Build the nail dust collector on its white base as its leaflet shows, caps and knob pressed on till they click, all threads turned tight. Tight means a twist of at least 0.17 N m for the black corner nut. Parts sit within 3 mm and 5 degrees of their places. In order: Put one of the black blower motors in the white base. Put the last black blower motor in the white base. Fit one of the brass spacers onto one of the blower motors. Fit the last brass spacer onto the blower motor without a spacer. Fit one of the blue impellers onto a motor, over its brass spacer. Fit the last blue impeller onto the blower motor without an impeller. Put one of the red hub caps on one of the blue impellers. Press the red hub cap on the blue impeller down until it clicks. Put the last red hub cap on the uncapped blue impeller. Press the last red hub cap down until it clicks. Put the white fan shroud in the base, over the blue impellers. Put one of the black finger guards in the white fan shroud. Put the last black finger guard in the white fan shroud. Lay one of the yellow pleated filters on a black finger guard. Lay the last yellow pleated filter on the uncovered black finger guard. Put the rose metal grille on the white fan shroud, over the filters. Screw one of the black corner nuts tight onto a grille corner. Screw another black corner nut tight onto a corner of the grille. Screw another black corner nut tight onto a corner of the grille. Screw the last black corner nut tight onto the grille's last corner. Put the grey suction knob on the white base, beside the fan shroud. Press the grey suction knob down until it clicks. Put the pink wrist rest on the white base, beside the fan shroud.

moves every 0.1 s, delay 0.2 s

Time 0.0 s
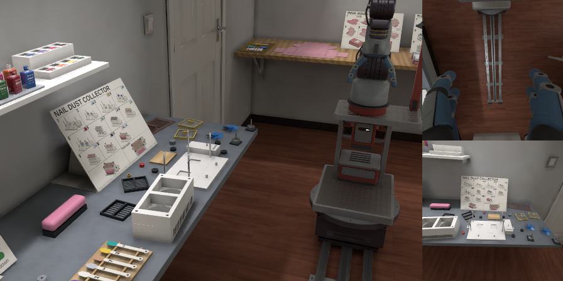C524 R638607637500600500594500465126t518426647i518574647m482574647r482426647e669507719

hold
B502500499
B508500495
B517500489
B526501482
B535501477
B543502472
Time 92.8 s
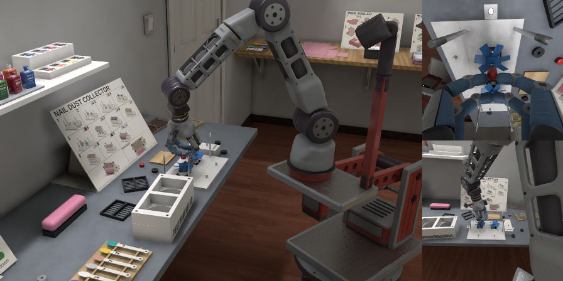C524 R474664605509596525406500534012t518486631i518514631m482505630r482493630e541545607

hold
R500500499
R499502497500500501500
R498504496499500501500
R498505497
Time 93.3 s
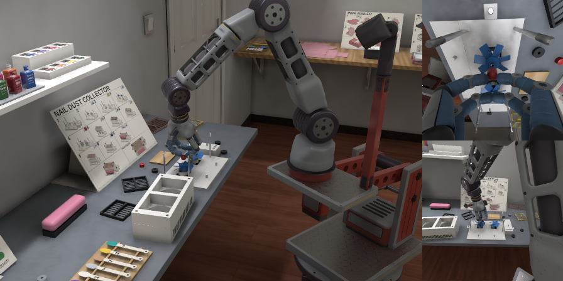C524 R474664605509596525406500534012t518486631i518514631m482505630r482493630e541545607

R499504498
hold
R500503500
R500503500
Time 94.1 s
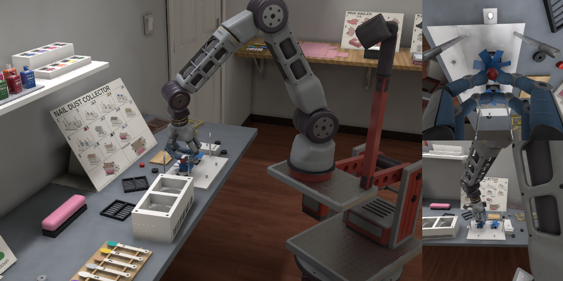C524 R473667604508597524406500534012t518486631i518514631m482505630r482493630e539546606

R500504500
Rt501503499i500495497m500496498r500504498
Rt501502499i500496498
hold
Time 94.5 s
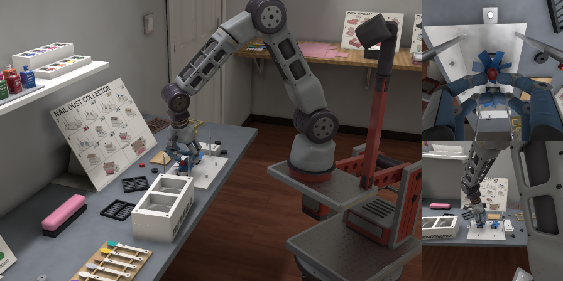C524 R473668604508597524406500534012t518486631i518514631m482505630r482493630e538547606

hold
Rt500501499i500498499m500498499r500502499
Rt499500500i500499500m500499500r500501500
Rt500499500i500501500m500501500r500499500
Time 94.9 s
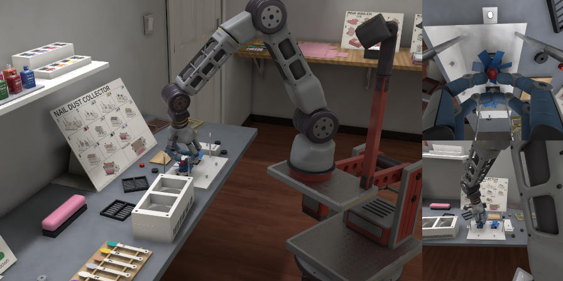C524 R473668604508597524406500534012t519486631i518514630m482505631r482493631e538547606

hold
Rt500498500i500502500m500501499r500499499
Rt500497500i500504500m500505500r500495500
Rt500495500i500507500m500511500r500490500
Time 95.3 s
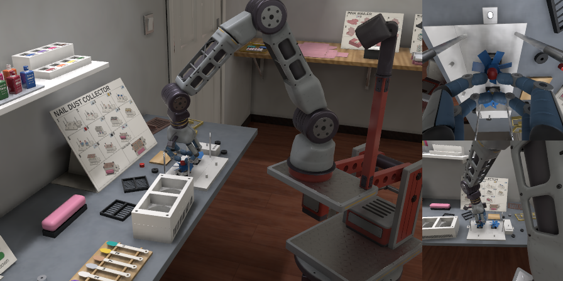C524 R473668604508597524406500534014t519485631i518514631m482507631r482492631e538547606

Rt500493500i500508500m500513500r500488500
Rt500496500
Rt500499499i500502500
Ri500499500
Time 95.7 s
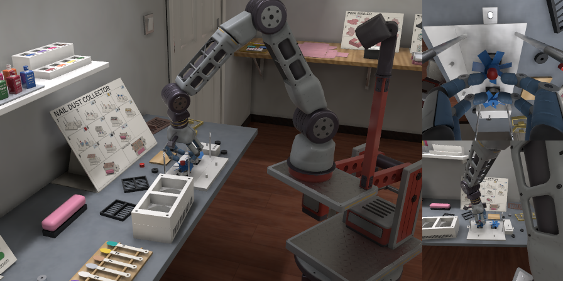C524 R473668604508597524406500534027t519479631i518522631m482518631r482482631e538547606

Rt500501500i500498500
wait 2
R500497500t500503500i500497500m500497500r500503500
R500494500t500505500i500495500m500495500r500505500
R500493499i500495500m500495500r500505500
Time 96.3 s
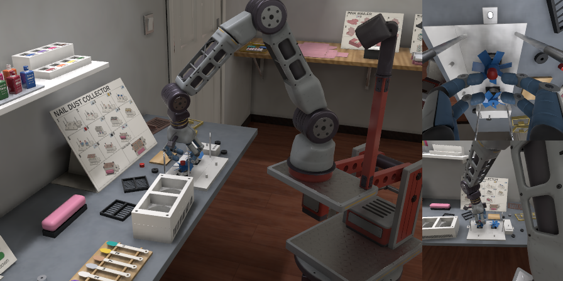C524 R473668604508597524406500534027t519479631i518521631m482521631r482479631e538547606

R500496499t500503500i500495500m500495500r500505500
Rt500503500i500495500m500495500r500505500
Ri500495500m500495500r500505500
R500501500t500503500i500495500m500495500r500505500
